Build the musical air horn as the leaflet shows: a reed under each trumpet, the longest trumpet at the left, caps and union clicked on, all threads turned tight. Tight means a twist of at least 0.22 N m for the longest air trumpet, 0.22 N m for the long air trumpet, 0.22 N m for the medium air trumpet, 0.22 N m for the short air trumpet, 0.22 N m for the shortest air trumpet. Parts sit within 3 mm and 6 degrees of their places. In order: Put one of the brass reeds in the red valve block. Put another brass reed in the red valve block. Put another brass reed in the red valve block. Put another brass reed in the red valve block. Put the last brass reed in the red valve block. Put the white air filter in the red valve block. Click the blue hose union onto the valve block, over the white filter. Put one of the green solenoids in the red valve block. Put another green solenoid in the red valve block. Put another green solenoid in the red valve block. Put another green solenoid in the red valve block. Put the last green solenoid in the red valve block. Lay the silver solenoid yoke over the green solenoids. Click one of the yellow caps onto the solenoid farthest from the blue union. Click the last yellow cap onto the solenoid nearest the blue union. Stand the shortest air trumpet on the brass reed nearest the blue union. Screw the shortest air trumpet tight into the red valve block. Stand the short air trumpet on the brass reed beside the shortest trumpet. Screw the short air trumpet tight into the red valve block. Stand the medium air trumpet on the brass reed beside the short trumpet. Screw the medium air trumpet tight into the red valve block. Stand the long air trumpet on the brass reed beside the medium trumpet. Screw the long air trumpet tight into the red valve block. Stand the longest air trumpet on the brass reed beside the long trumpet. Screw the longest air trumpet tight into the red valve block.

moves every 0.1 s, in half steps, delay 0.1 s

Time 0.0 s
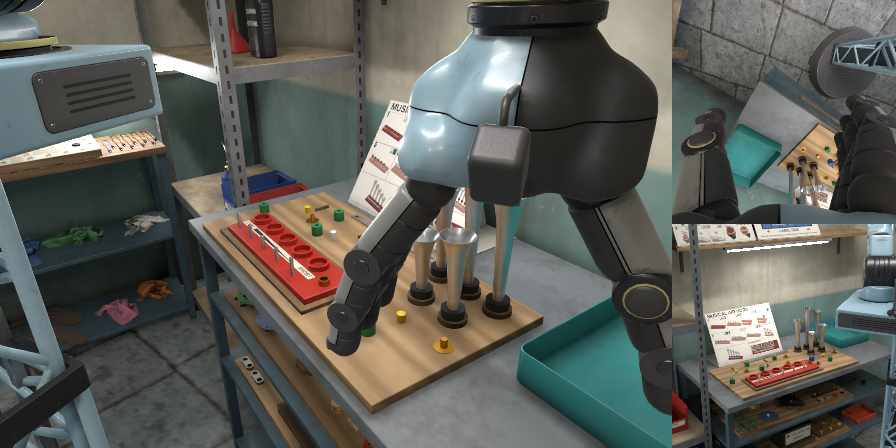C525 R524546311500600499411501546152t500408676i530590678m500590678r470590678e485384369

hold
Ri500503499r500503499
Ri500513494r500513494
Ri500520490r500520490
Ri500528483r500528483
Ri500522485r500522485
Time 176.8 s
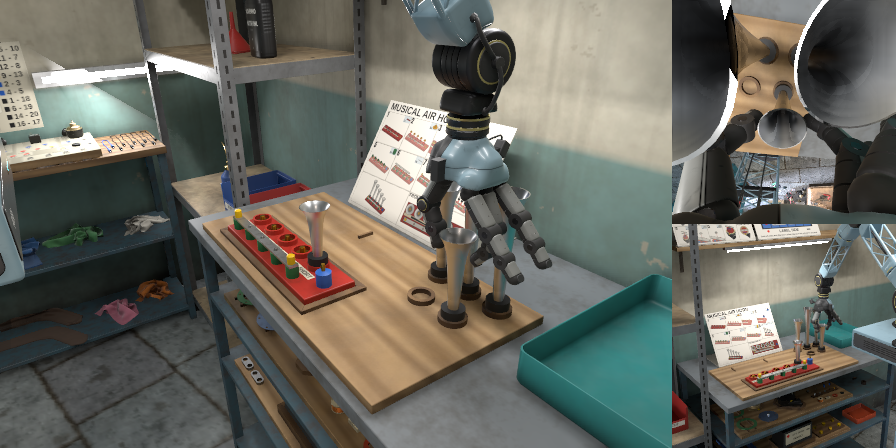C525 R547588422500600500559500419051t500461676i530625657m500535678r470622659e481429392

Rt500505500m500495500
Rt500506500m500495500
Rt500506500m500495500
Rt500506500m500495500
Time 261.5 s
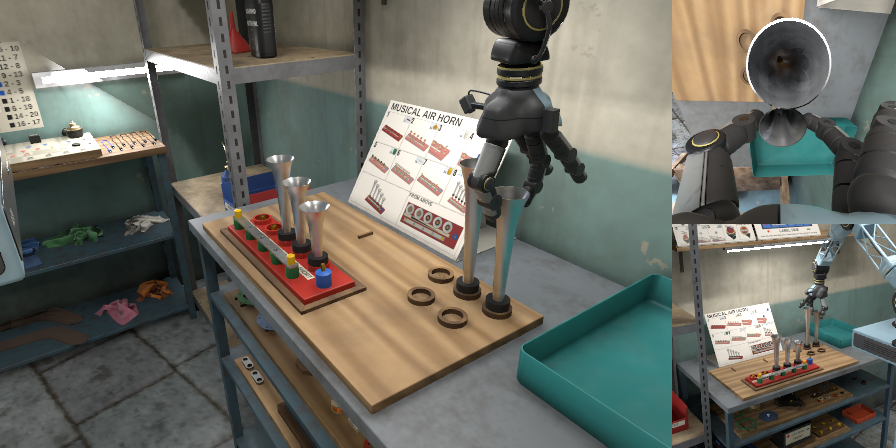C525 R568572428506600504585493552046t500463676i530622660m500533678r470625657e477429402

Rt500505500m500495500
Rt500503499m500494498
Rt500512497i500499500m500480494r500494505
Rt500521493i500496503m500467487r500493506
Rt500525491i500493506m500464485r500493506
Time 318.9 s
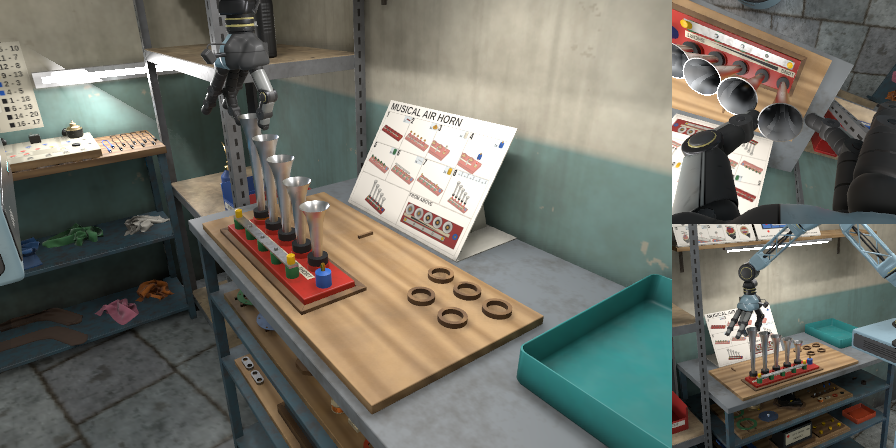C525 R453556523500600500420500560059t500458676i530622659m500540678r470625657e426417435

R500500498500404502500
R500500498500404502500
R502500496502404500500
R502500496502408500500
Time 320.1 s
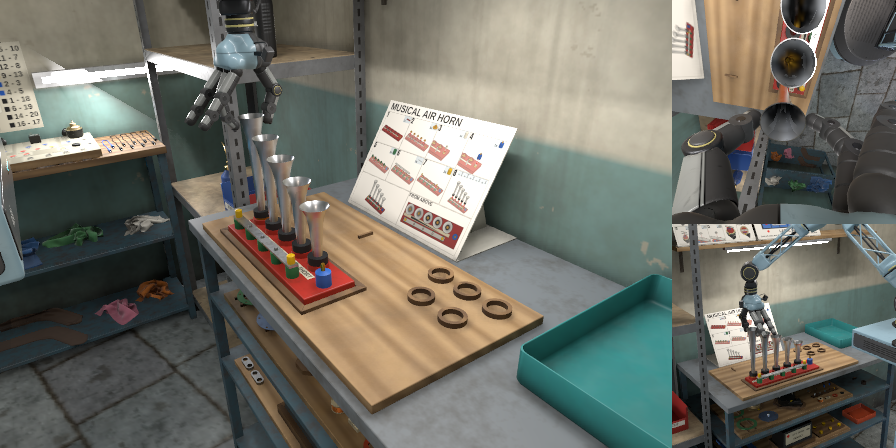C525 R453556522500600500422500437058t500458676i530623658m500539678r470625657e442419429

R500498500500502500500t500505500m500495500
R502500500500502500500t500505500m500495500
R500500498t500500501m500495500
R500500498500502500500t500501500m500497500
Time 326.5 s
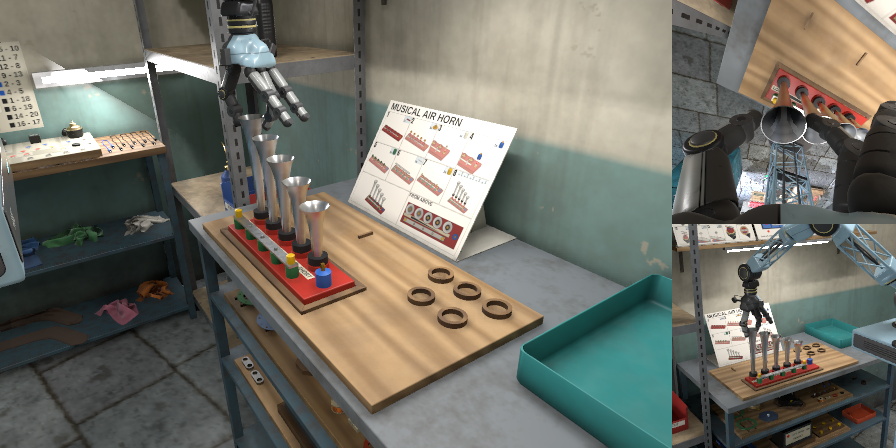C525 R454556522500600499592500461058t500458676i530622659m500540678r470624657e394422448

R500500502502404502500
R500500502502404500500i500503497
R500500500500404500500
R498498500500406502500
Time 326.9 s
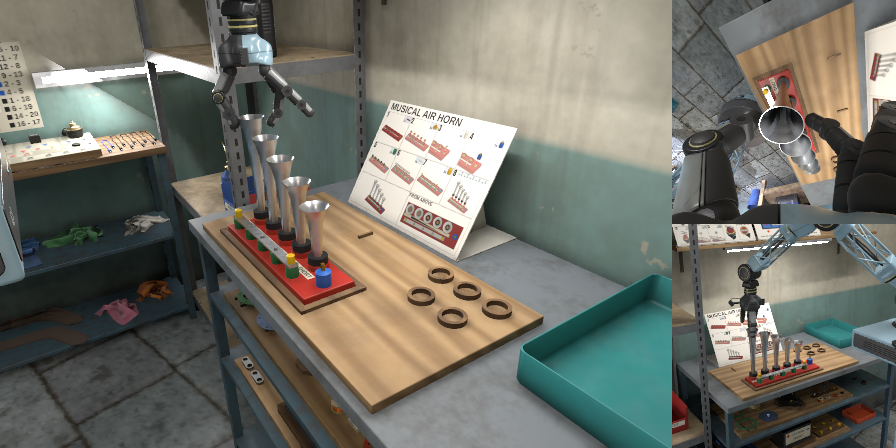C525 R454556523500600500595500531058t500458676i530622659m500540678r470625657e402419445

R498498502500406502500
R500498502500404500500e535492485
R500500500500404500500
R498500500500404502500
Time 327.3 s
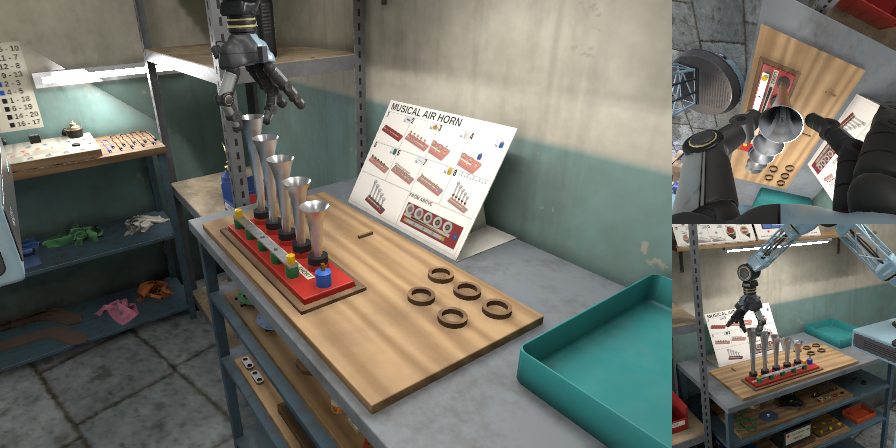C525 R454556523501600500551500586058t500458676i530622659m500540678r470625657e410418442

R498500500500404502500
R500498500500406502500e533496486
R498498500500406502500
R498500498500404502500
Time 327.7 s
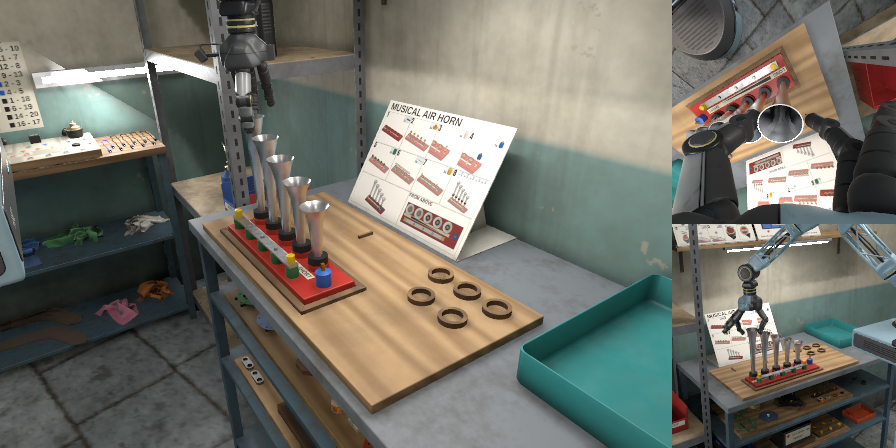C525 R454556523500600500491500600059t500458676i530622659m500540678r470625657e416417439

R500500498500404502500
R500498498502404502500
R498500498502404500500t500501500
R498500498500404500500
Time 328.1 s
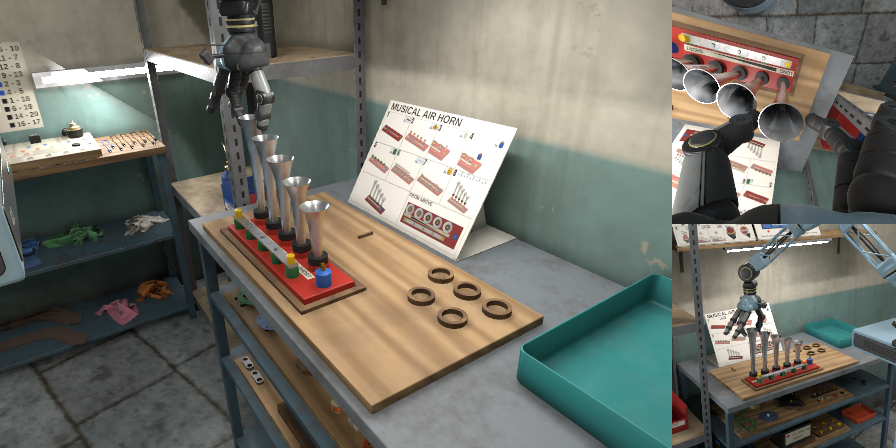C525 R453556523500600500422500562059t500458676i530622659m500540678r470625657e427417435

R500500498500406500500e533504488
R500500498500406502500
R500500496500404502500
R502500496500404502500
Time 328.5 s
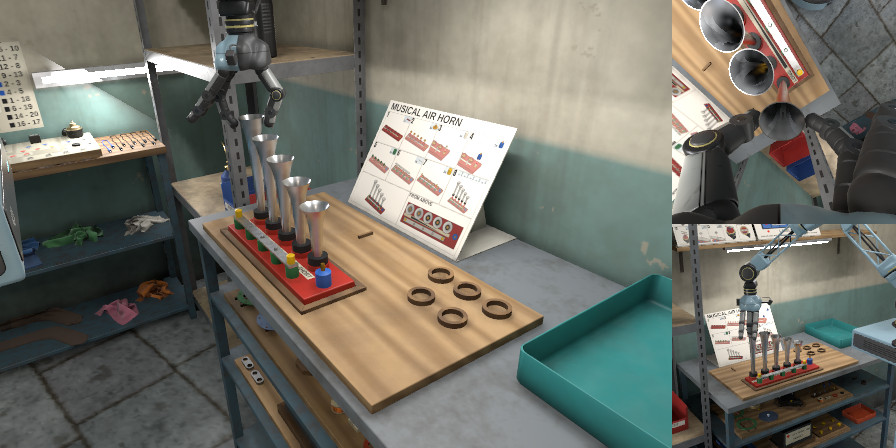C525 R453556523500600500400500495058t500458676i530622659m500540678r470625657e435418432

R502500498500410502500
R500500498500422500500
R500500500500454500500
hold
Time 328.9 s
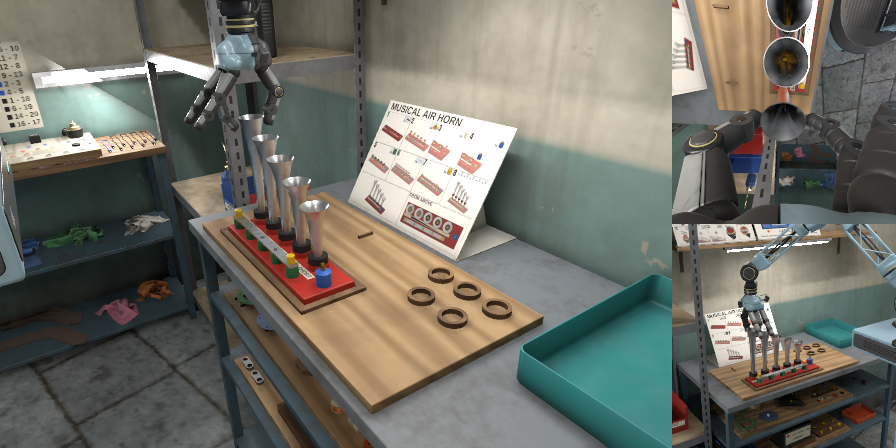C525 R453556522500600500419500442058t500458676i530622659m500540678r470625657e441419429

R500498500
hold
R500500498500500500500
hold
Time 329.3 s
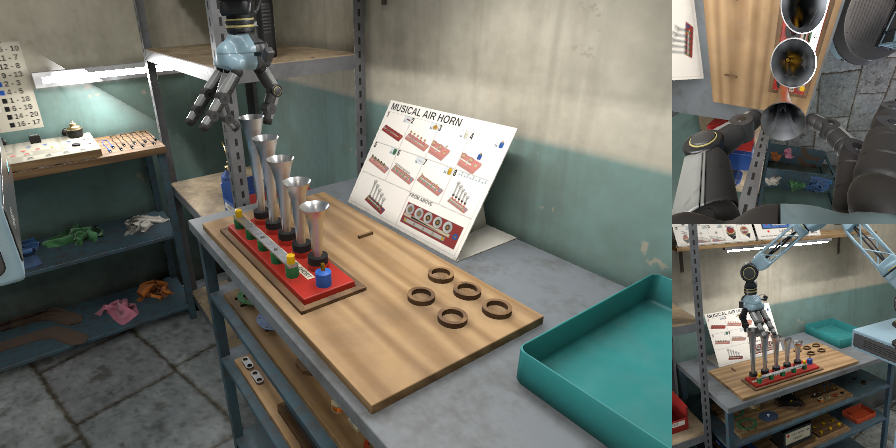C525 R453556522500600500423500437058t500458676i530622659m500540678r470625657e442420429

R500500500500502500500t500504500i500503498m500496500
R500498500500504500500t500505500m500495500
R500498500500504500500t500505500m500495500
Rt500501500m500495500
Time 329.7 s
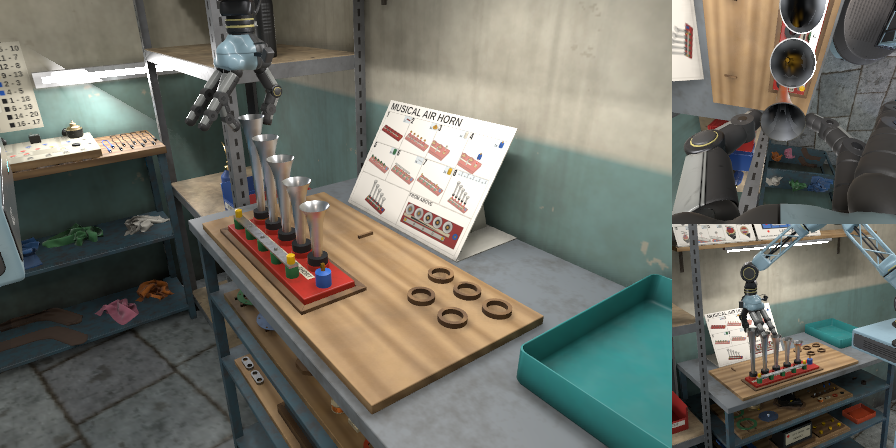C525 R453556522500600500422500438052t500461676i530624658m500536678r470625657e442420429

R500500498500502500500m500495500
Rt500501500m500499500
R500500500500502500500t500506499i500498502m500493498r500498502
R500500500t500512497i500493506m500487496r500494505
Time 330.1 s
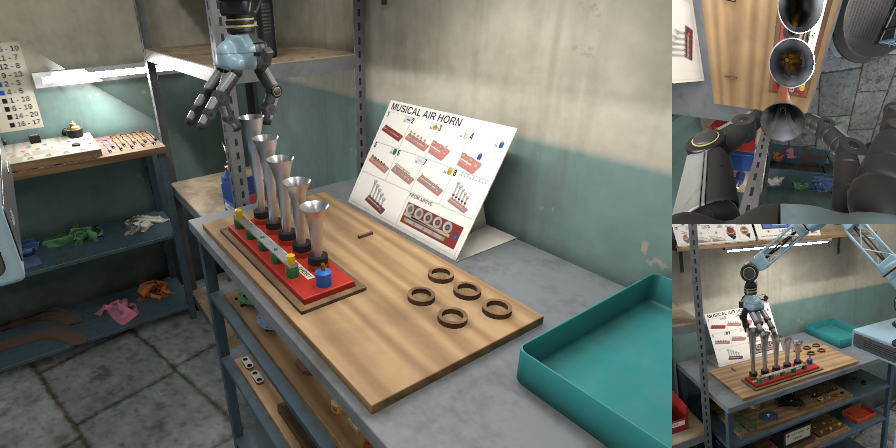C525 R453556522500600500421500439050t500461676i530624657m500534678r470625657e442420429

R500500500500516500500t500514497i500493506m500483495r500493506
R500500500500536500500i500492506r500493506e476492506
R498498500500560500500i500492506m500483495r500492506
R498498500500582498500i500492506r500492506
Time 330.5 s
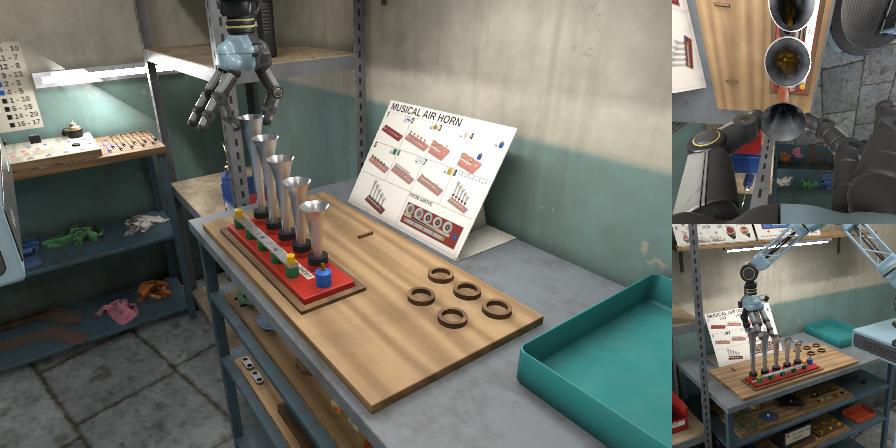C525 R453556523500600500411500454046t500463676i530616664m500533678r470618663e438419431

R498498500500596498500i500492505r500492506
R498498500500600500500i500492505m500483496r500492505
R498498500500600500500t500513497i500492505r500495503
R498498500500598498500i500492505
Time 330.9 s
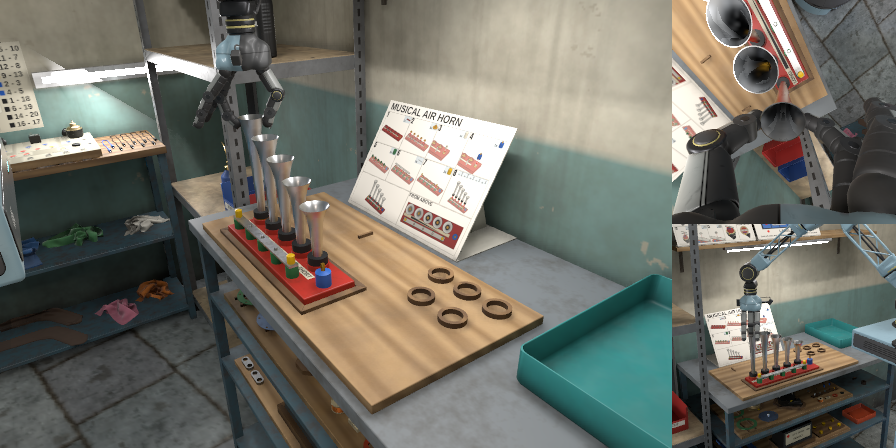C525 R453556523500600500403500523046t500463676i530607670m500532677r470607671e430417434

R498498502500598498500i500492504r500496502
R498498502500598500500
R498498502500598500500t500513497i500496502m500484496r500495503e455500519
R498498502500600498500i500496501r500496502
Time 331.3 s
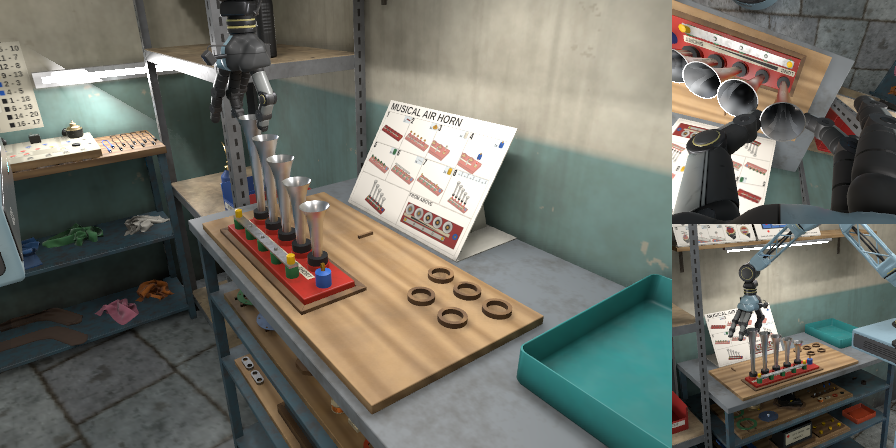C525 R454556523500600500435500576046t500463676i530598675m500532678r470603673e424417436

R498498502498600498500
R498498502500598500500
R498498502500598500500m500485496r500498501
R498498502500598498500
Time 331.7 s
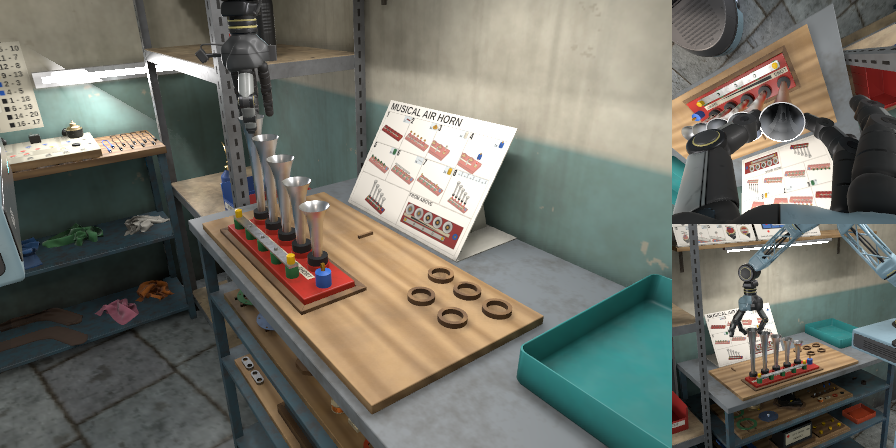C525 R454556523500600500504500600045t500462676i530594676m500531677r470599675e415417439

R498498504498598498500
R498498504498600500500e453510519
R498498504500600500500
R498498504500598498500
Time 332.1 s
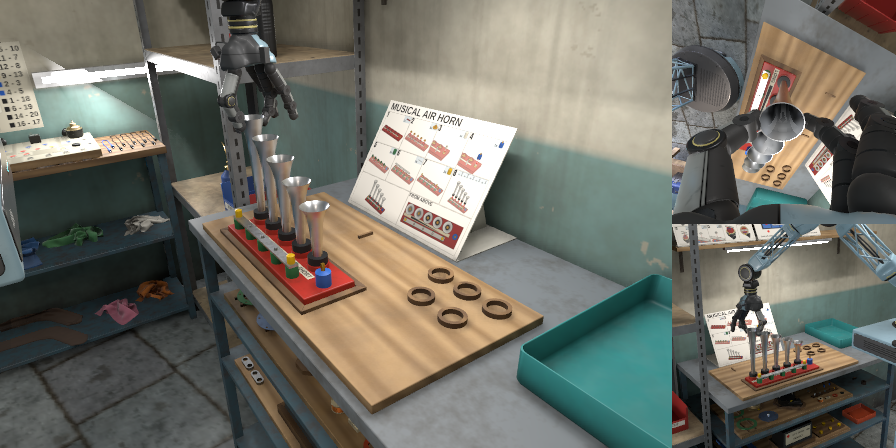C525 R455556522500600500576500565046t500462676i530594676m500531677r470598675e405419444

R498498504500598498500
R498498504500598500500
R498498504500598500500
R500498504500600500500e453518521
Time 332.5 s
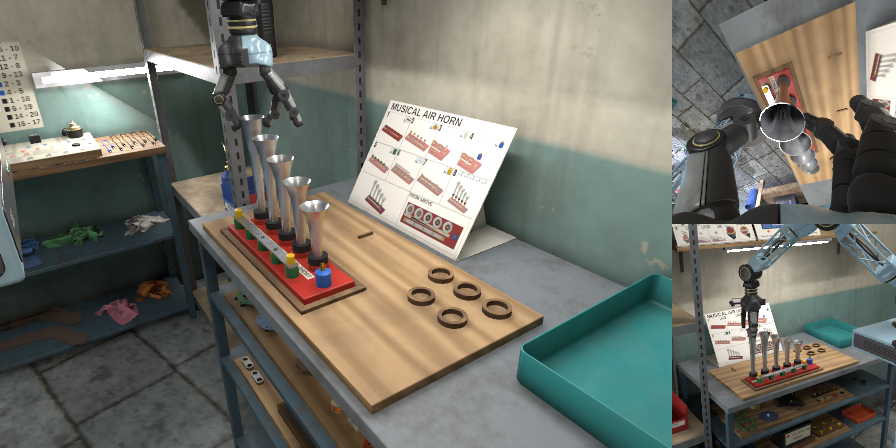C525 R454556522500600500600500497046t500462676i530594676m500532678r470598675e396421447

R498498504500598498500
R498498504500596498500
R500498502500596500500
R502498502500594500500
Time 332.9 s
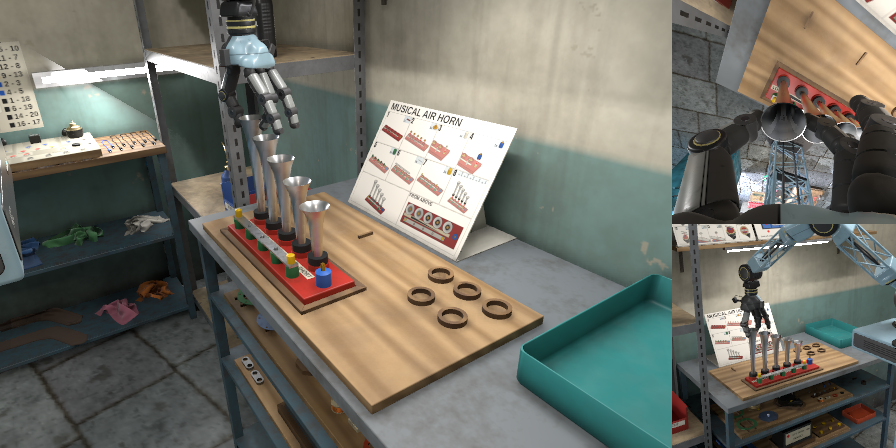C525 R454556522500600500579500438046t500464676i530594676m500533678r470598675e389424450

R502498502500594500500
R502498502500594498500
R502498502500594498500e459530519
R502498500500594500500
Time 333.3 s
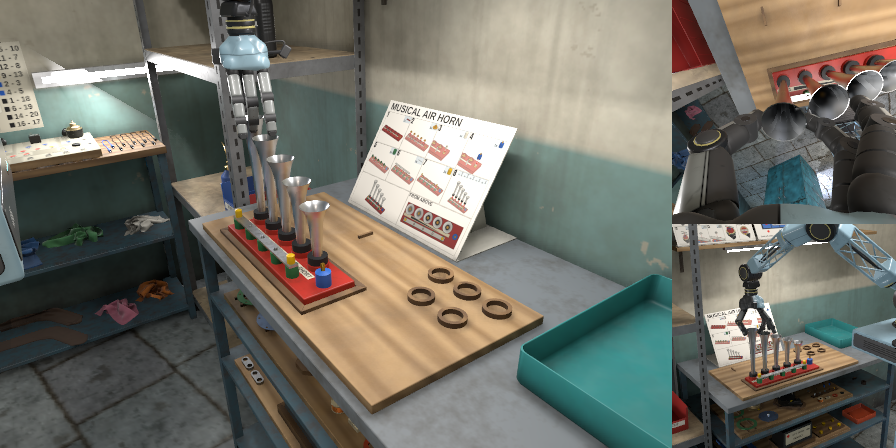C525 R453557522500600500512500401045t500464676i530594676m500533678r470598675e379430455

R502498500500592500500
R502498500500588498500
R502498500500578498500e467528514
R502498498500560500500
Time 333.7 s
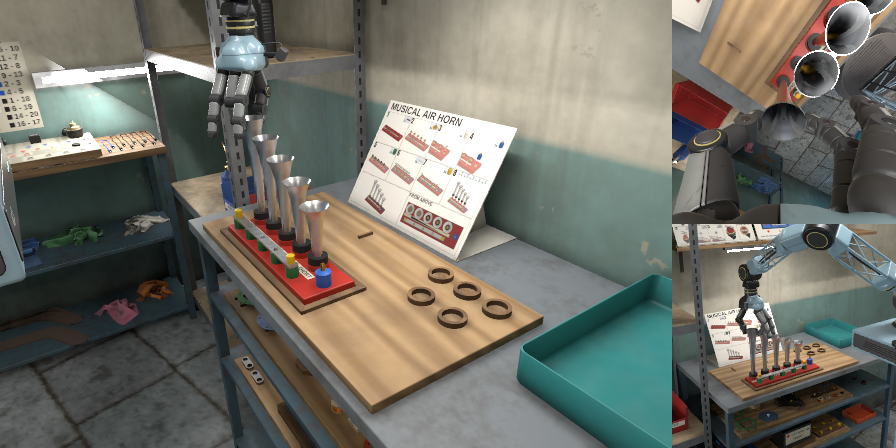C525 R453557522500600500448500415045t500464676i530594676m500533678r470598675e372436458

R502498498500532500500
hold
hold
Rt500511497m500484496r500499500
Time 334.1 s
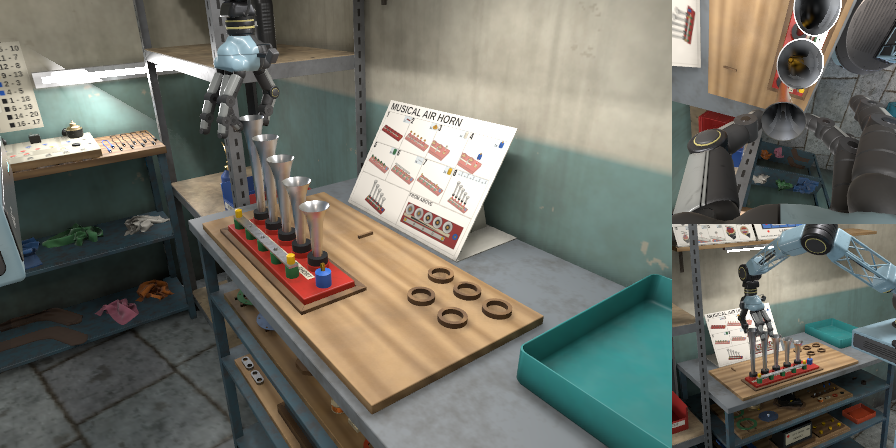C525 R453557523500600500431500428045t500464676i530594676m500533678r470598675e370438459

R502498498500496500500t500505499m500493499
R502498498500494500500t500499500m500500501r500501500
Rm500501500r500501500
R502498498500496500500t500499500
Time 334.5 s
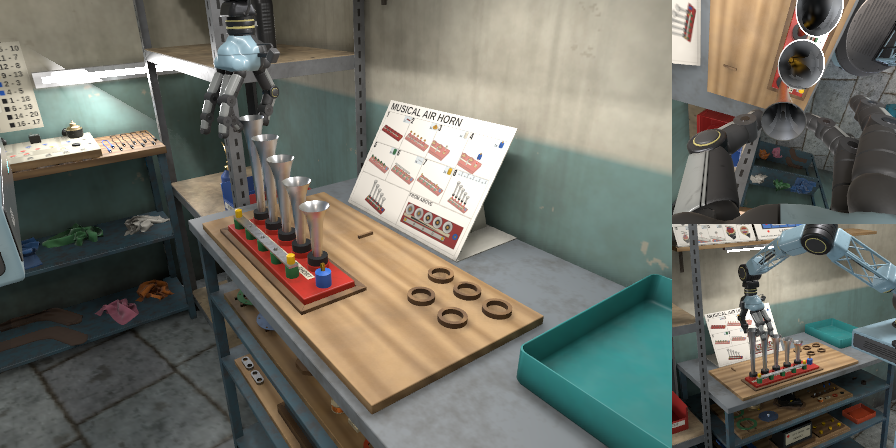C525 R453556522500600500433500426049t500463676i530594676m500534679r470598675e371437458

R502500498500490500500t500499500m500500499
R502500498500466500500t500498500i500504498m500502500r500503498
R502498498500438500500t500495500i500509496m500505500r500507496
R502498498500418500500t500496500i500519490r500515491e525474486
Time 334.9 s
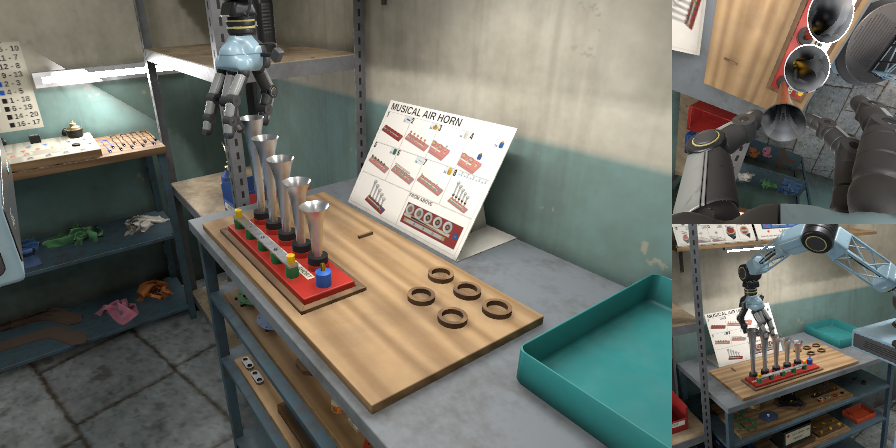C525 R453557522500600500453500412052t500461676i530598674m500536678r470601674e374435457

R502498498502410500500t500498500i500517490m500503500r500516490
R502500498500408500500i500515490r500515490
R502500500500408502500i500512491r500512491
R502500500500408502500r500508493e535478485
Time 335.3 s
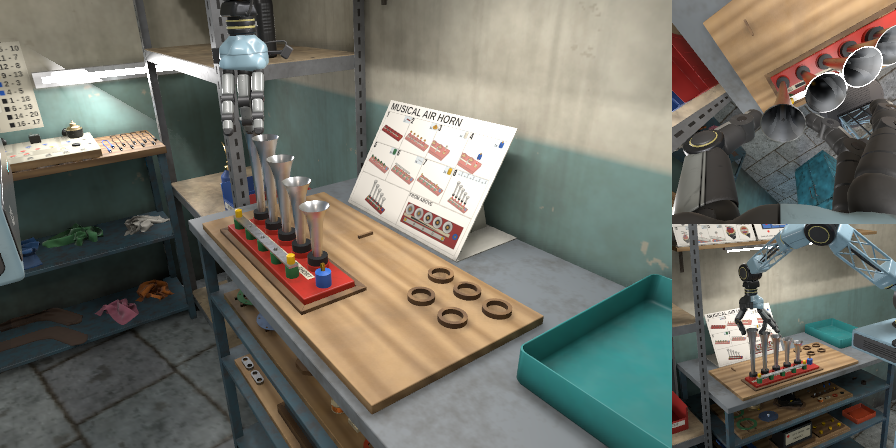C525 R454557522500600499519499402057t500459676i530618662m500539678r470619662e381429454

R502498500502408502500i500507495
R500500500500406500500r500503497
R502498502500404500500
R502500502500404502500
